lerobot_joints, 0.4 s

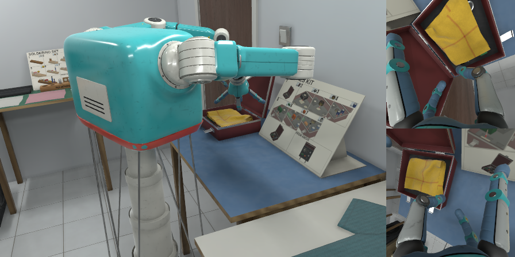R joints 75 34 -78 105 -124 67 55, 472 -17 178, 38 28 -88, -70 -53 -47, 30, tips 0 -22 123, 92 0 112, 0 21 123, -96 0 108. L joints 88 36 -87 65 -88 70 -142, 608 166 207, 18 -3 -98, -97 15 -18, 31, tips 0 22 124, 96 0 109, 0 -22 123, -96 0 108. Torso joints 524. Base. Camera -512 -917 620, 58 72 -37, 76 -65 -7
{"right_j1.pos": 75.4, "right_j2.pos": 33.7, "right_j3.pos": -77.8, "right_j4.pos": 104.9, "right_j5.pos": -124.1, "right_j6.pos": 66.7, "right_j7.pos": 54.8, "right_grip.pos": 24, "right_thumb_x.pos": 0.0, "right_thumb_y.pos": -22.0, "right_thumb_z.pos": 123.3, "right_index_x.pos": 92.4, "right_index_y.pos": 0.0, "right_index_z.pos": 111.9, "right_middle_x.pos": 0.0, "right_middle_y.pos": 21.3, "right_middle_z.pos": 123.4, "right_ring_x.pos": -96.5, "right_ring_y.pos": 0.0, "right_ring_z.pos": 108.4, "left_j1.pos": 87.7, "left_j2.pos": 36.2, "left_j3.pos": -86.8, "left_j4.pos": 64.9, "left_j5.pos": -87.9, "left_j6.pos": 70.3, "left_j7.pos": -142.4, "left_grip.pos": 25, "left_thumb_x.pos": 0.0, "left_thumb_y.pos": 22.5, "left_thumb_z.pos": 123.5, "left_index_x.pos": 95.9, "left_index_y.pos": 0.0, "left_index_z.pos": 108.6, "left_middle_x.pos": 0.0, "left_middle_y.pos": -22.3, "left_middle_z.pos": 123.5, "left_ring_x.pos": -96.2, "left_ring_y.pos": 0.0, "left_ring_z.pos": 108.4, "t1.pos": 523.6, "forward.pos": 0.0, "left.pos": 0.0, "turn_left.pos": 0.0}

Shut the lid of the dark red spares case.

{"right_j1.pos": 75.4, "right_j2.pos": 33.7, "right_j3.pos": -77.8, "right_j4.pos": 104.8, "right_j5.pos": -124.1, "right_j6.pos": 66.7, "right_j7.pos": 54.8, "right_grip.pos": 24, "right_thumb_x.pos": 0.0, "right_thumb_y.pos": -22.1, "right_thumb_z.pos": 123.3, "right_index_x.pos": 95.9, "right_index_y.pos": 0.0, "right_index_z.pos": 108.5, "right_middle_x.pos": 0.0, "right_middle_y.pos": 21.4, "right_middle_z.pos": 123.3, "right_ring_x.pos": -96.2, "right_ring_y.pos": 0.0, "right_ring_z.pos": 108.7, "left_j1.pos": 87.7, "left_j2.pos": 36.2, "left_j3.pos": -86.8, "left_j4.pos": 64.9, "left_j5.pos": -87.9, "left_j6.pos": 70.3, "left_j7.pos": -142.4, "left_grip.pos": 100, "left_thumb_x.pos": 0.0, "left_thumb_y.pos": 72.8, "left_thumb_z.pos": 123.2, "left_index_x.pos": 72.4, "left_index_y.pos": 0.0, "left_index_z.pos": 122.9, "left_middle_x.pos": 0.0, "left_middle_y.pos": -72.8, "left_middle_z.pos": 122.6, "left_ring_x.pos": -72.6, "left_ring_y.pos": 0.0, "left_ring_z.pos": 122.7, "t1.pos": 523.6, "forward.pos": 0.1, "left.pos": 0.0, "turn_left.pos": 0.0}
